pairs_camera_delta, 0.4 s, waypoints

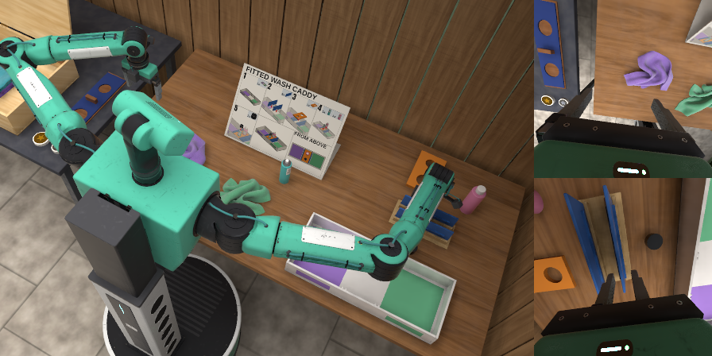R 511 112 1699, -6 55 83, -45 73 -52, 30. L -420 -303 1706, -7 55 83, 88 43 -21, 110. Base. Camera 1562, 6 -55 -84

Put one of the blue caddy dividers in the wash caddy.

R: position x=+1 y=+22 z=+41 rotation rx=+0.4 ry=+1.1 rz=+1.7 | L: position x=+0 y=+0 z=+0 | base forward=+0 left=+0 turn_left=+0.0
